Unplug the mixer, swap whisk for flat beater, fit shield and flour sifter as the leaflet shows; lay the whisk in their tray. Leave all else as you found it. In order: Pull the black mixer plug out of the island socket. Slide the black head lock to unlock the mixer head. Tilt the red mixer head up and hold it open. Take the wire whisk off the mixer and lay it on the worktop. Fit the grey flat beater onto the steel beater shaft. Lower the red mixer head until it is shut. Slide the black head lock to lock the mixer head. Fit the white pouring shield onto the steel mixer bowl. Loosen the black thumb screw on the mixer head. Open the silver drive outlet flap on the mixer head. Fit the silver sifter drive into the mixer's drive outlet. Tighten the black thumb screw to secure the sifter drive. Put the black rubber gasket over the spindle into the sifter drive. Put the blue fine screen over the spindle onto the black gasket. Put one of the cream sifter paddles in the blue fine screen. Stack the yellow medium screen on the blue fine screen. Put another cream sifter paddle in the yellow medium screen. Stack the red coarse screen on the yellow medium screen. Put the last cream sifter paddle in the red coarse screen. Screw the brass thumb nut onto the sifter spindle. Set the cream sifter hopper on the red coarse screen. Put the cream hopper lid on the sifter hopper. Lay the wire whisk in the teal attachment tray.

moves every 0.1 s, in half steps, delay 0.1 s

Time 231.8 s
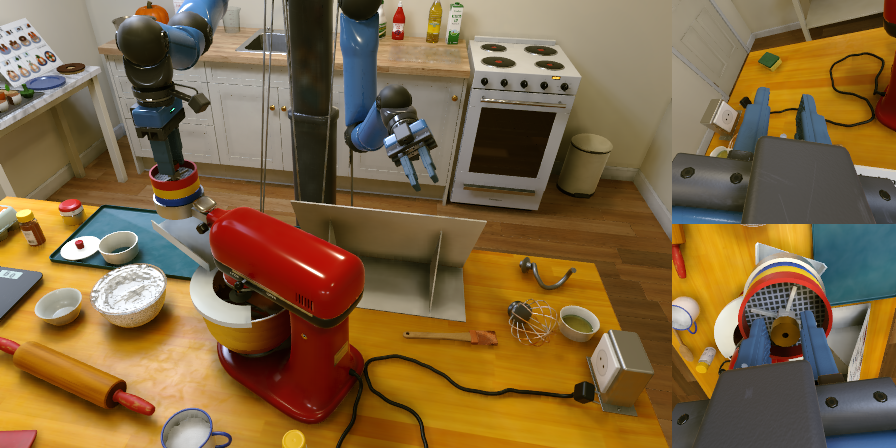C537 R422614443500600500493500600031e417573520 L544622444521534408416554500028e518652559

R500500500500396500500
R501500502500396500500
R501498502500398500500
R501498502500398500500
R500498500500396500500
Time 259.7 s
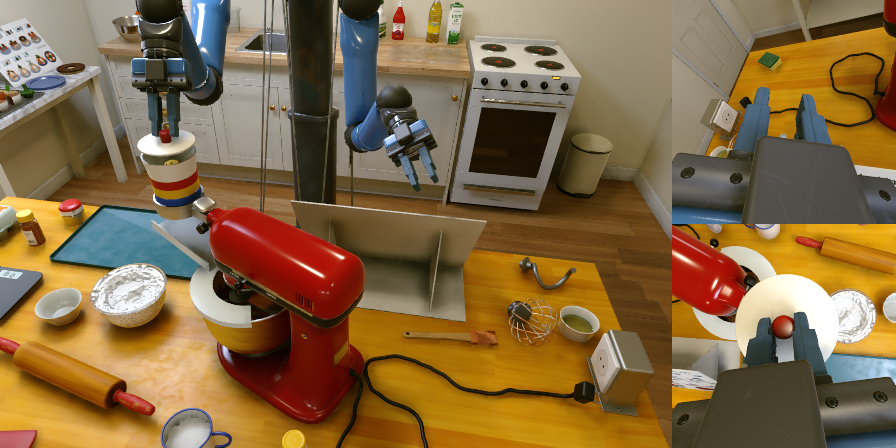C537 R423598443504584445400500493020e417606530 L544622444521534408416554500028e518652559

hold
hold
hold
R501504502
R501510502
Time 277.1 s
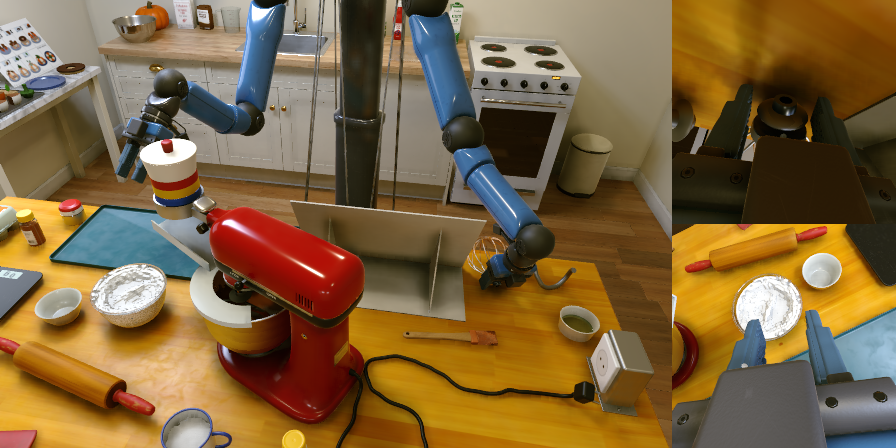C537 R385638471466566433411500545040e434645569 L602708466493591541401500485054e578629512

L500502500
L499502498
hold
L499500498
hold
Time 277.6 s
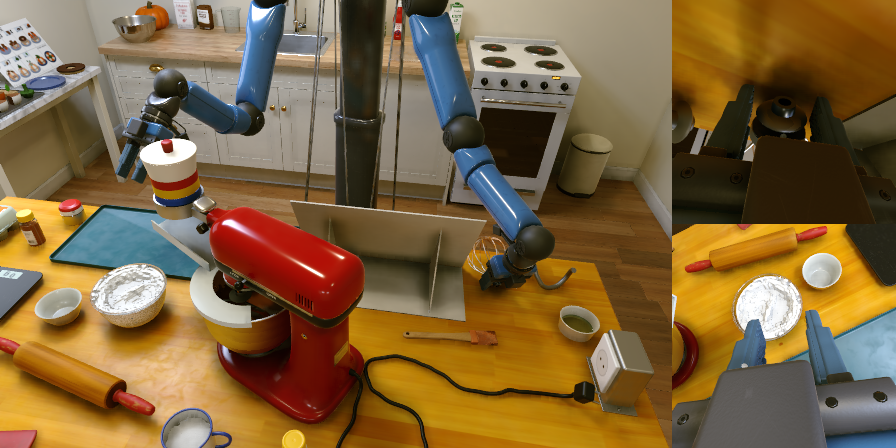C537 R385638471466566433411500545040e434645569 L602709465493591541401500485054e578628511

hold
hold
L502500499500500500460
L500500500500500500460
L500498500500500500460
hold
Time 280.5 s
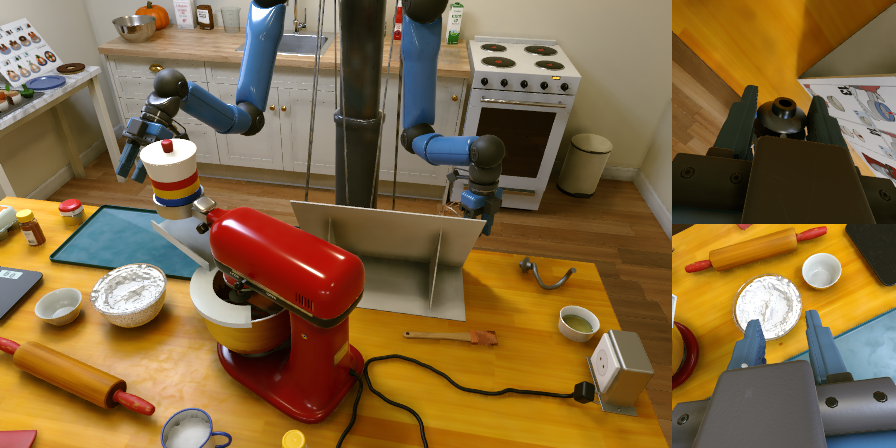C537 R385638471466566433411500545040e434645569 L587685485506599490416500446047e558654561

L390498533497474517500
L388500528502476519500
L387500526504478520500
L384502525506480519500
L383504523508480518500
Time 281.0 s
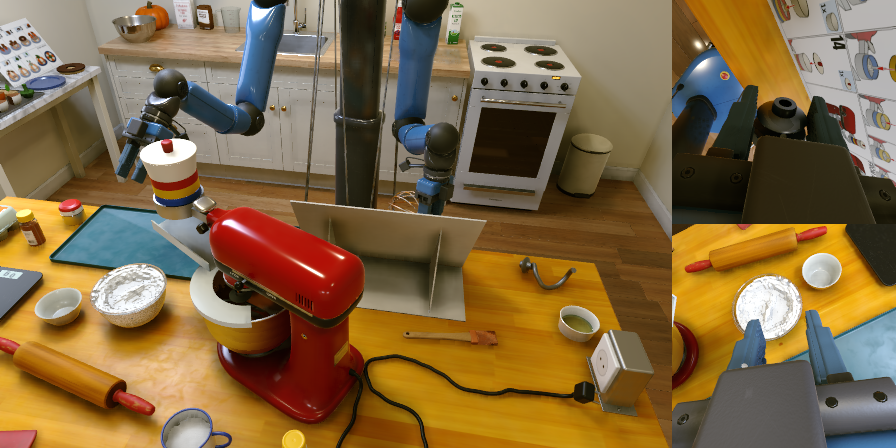C537 R385638471466566433411500545040e434645569 L554683495494599488434486426047e554654577

L385504522508480518500
L384502521509480516500
L384502521509480516500
L384504519509480516500
L383504517509480516500
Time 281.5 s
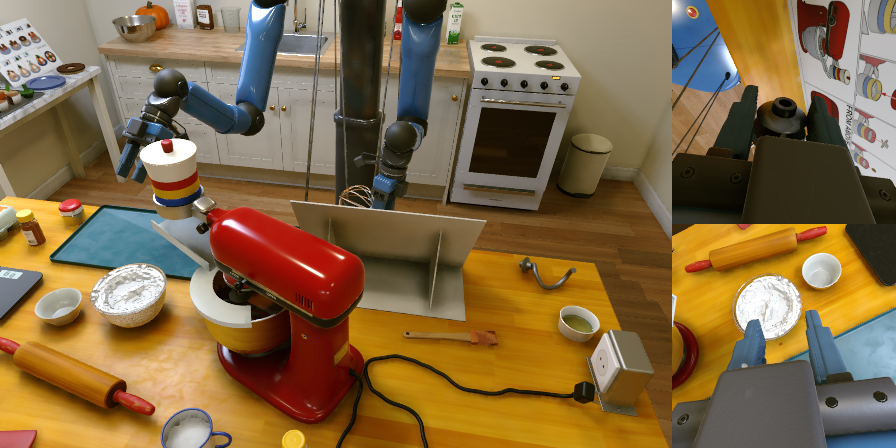C537 R385638471466566433411500545040e434645569 L523684500482598492452484414047e557654576

L382502515509480516500
L383504513509480516500
L382504511509478516500
L383506508509476516500
L383508504509476516500
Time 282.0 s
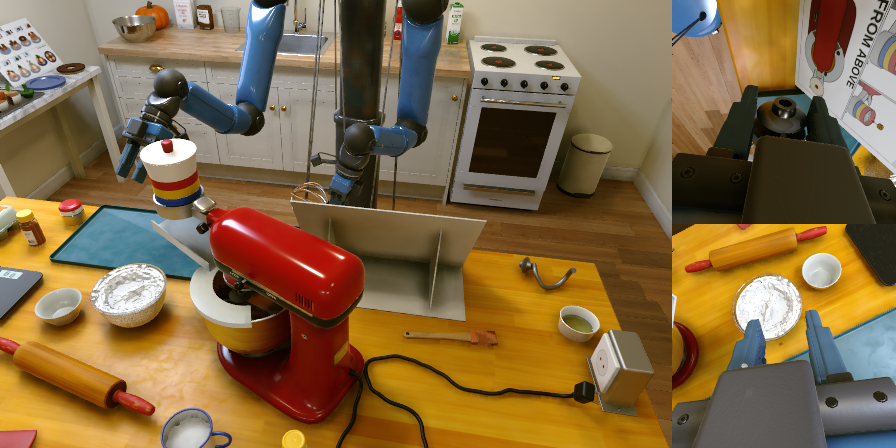C537 R385638471466566433411500545040e434645569 L495685504472596495470486406047e554654570

L382510500508474514500
L382514495508472514500
L386520489510468513500
L390530483513462510500
L405536483512462508500
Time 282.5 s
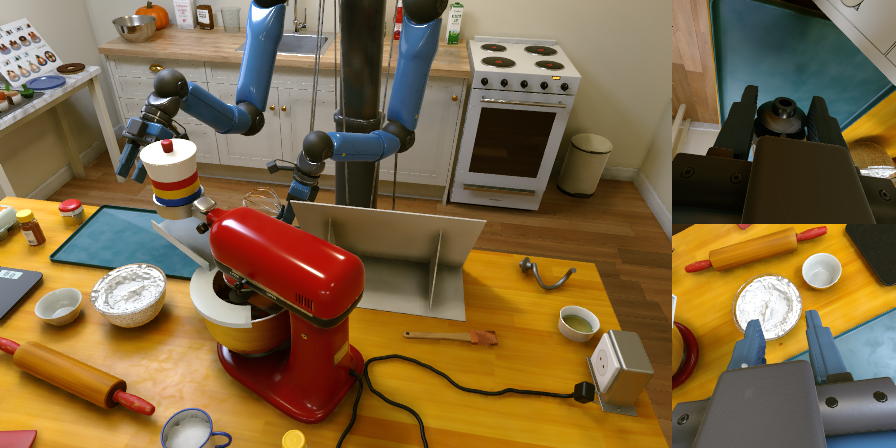C537 R385638471466566433411500545040e434645569 L461690502462592493500493400047e540652557

L435536487510466507500
L465528491506474504500
L488514497
L497502499501496502500
hold
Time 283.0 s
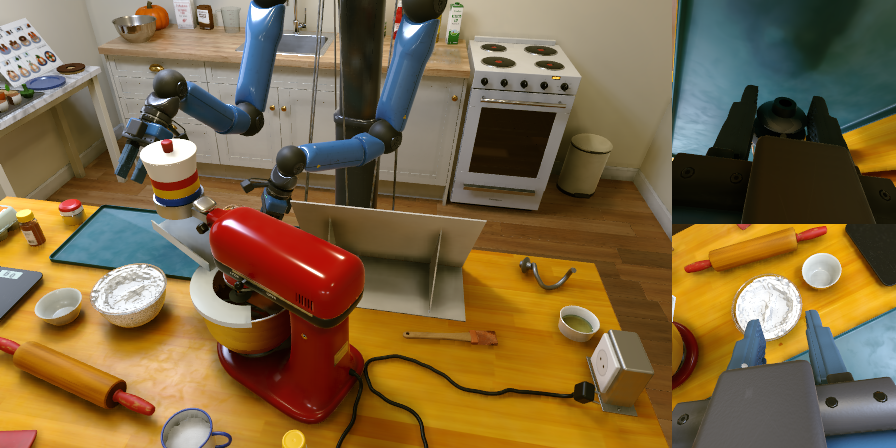C537 R384638471466566433411500545040e434645569 L449697499460591491523500403047e535651554

hold
hold
hold
hold
L499498498
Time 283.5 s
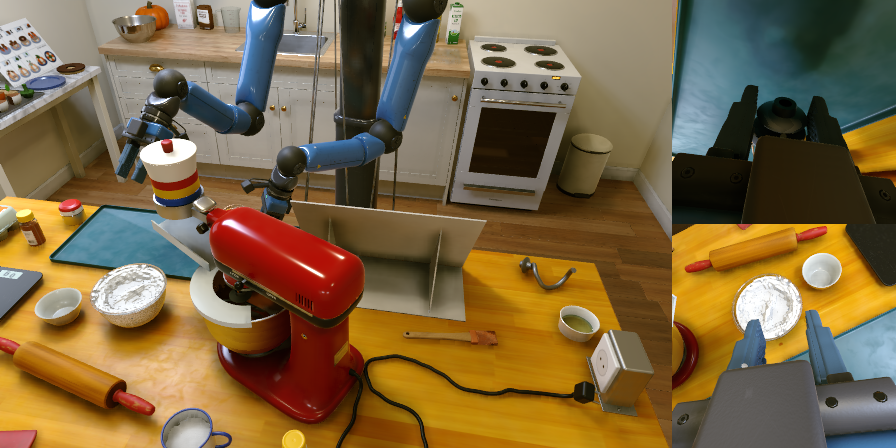C537 R384638471466566433411500545040e434645569 L449697499460591491523500403047e535651554

hold
hold
L501500502
hold
L500510500
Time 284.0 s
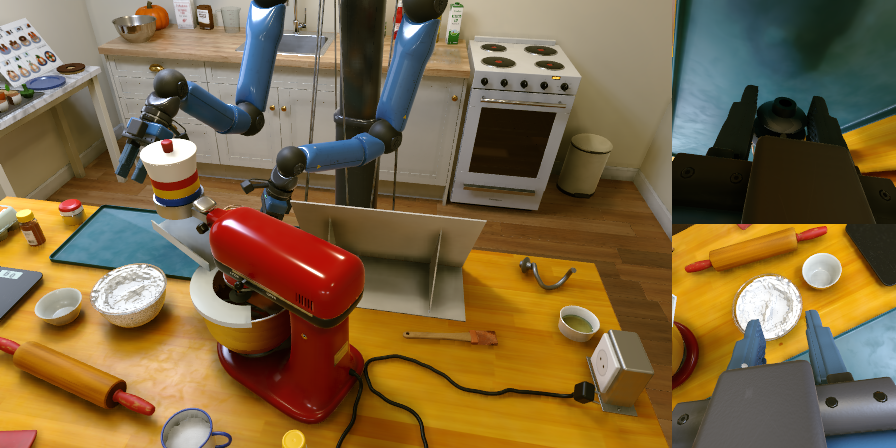C537 R385638471466566433411500545040e434645569 L449697499460591491523500403047e534651554

L500522500
L500530500501500502500
L501532502
L501528502
L501522502
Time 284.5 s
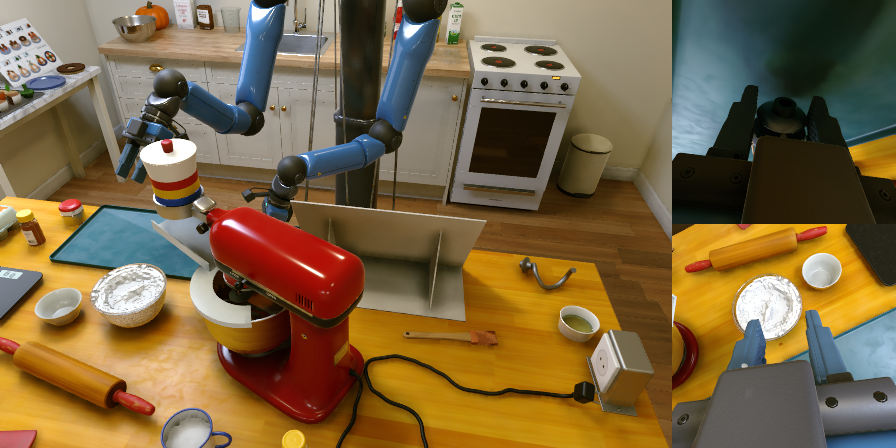C537 R385638471466566433411500545040e434645569 L449705499460591491523501403047e535651554

L500514500
L500506500
L500502500
hold
hold
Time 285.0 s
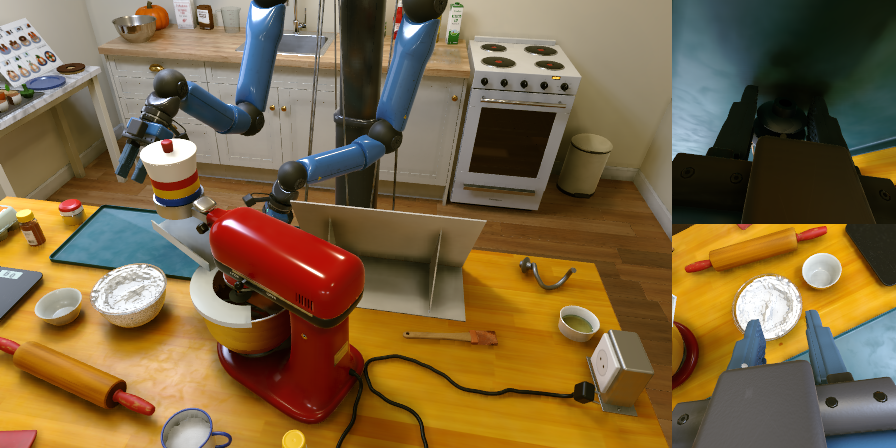C537 R385638471466566433411500545040e434645569 L449708499460591491523501403047e535651554

hold
hold
L501498502
hold
L501498502
hold
hold
L501500502500500500518
hold
L500498500
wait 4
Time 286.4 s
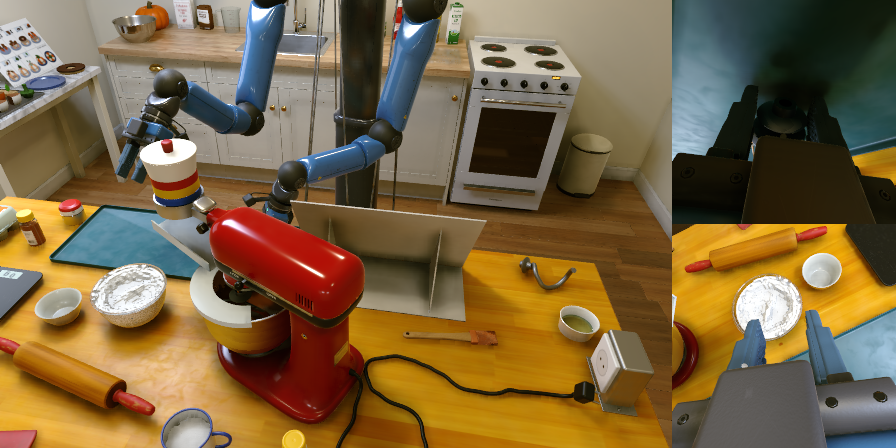C537 R385638471466566433411500545040e434645569 L449707499460591491523501403050e535651554

hold
L503500501
L510484502
L517462503
L522442505
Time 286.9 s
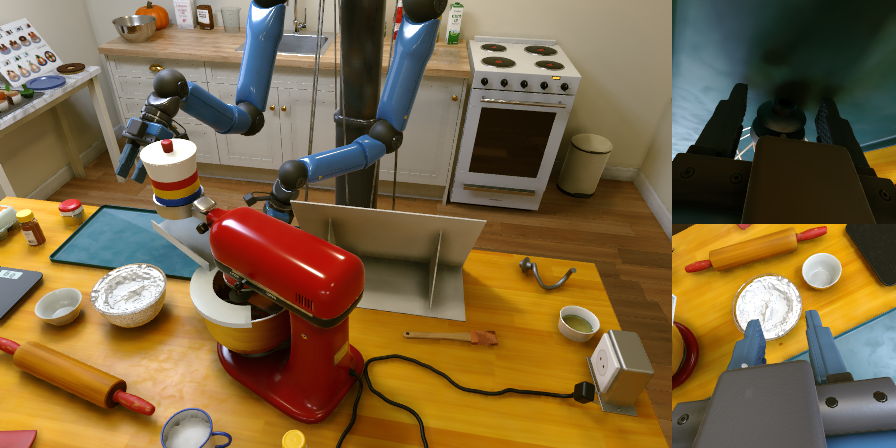C537 R384638471466566433411500545040e434645569 L449706500460591491523501403065e535651555

L524428509
L519414513
L514404518
L511400519
L508400518
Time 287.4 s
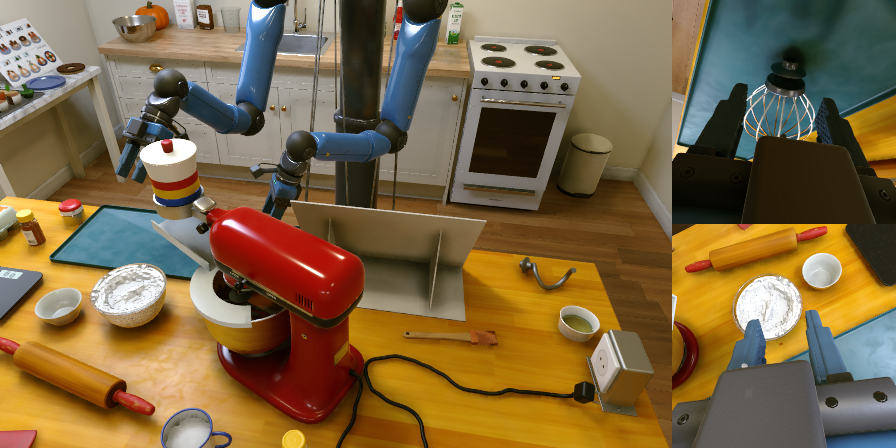C537 R385638471466566433411500545040e434645569 L455682503459591491523501403065e538652557

L506420515
L504444509
L502470505
hold
hold
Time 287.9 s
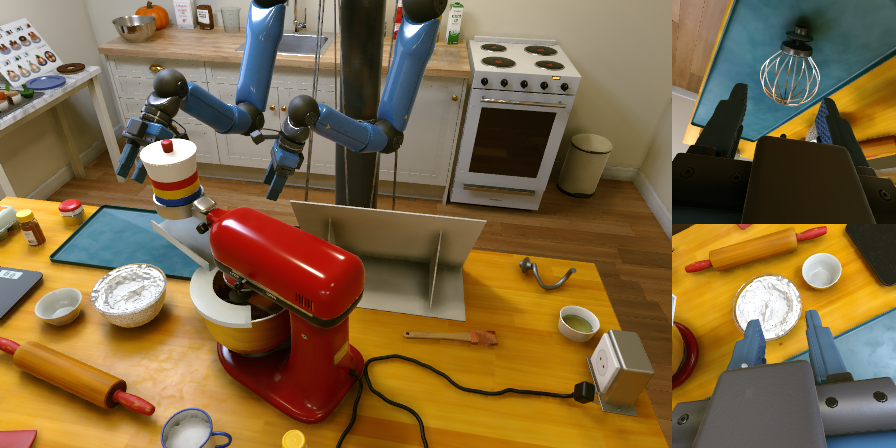C537 R385638471466566433411500545040e434645569 L457667506460591491523501403065e536651555

hold
hold
hold
L500498500
hold
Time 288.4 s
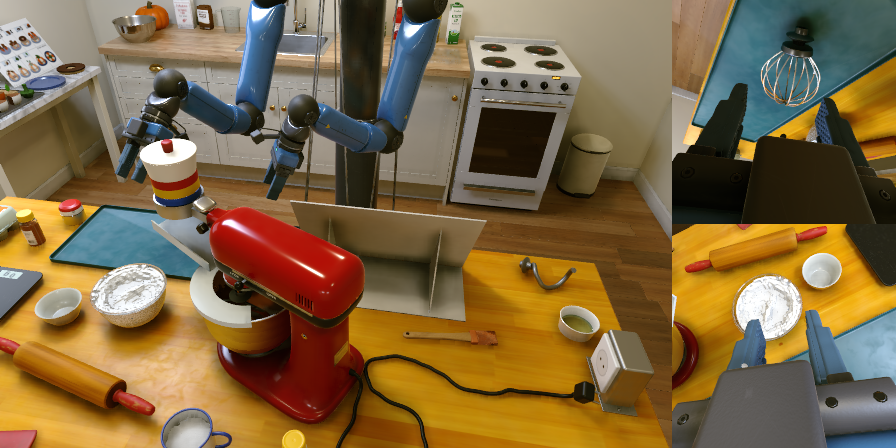C537 R385638471466566433411500545040e434645569 L457667506460591491523501403065e535651555

hold
hold
hold
hold
hold
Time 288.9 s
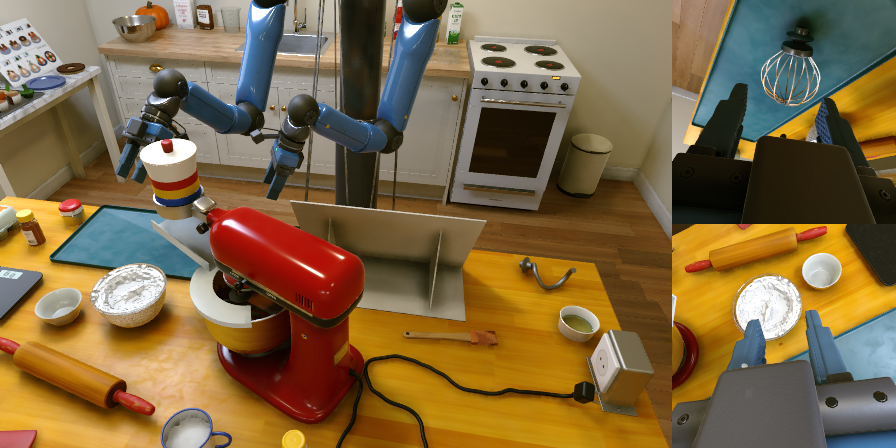C537 R385638471466566433411500545040e434645569 L457666506460591491523501403065e535651555

done
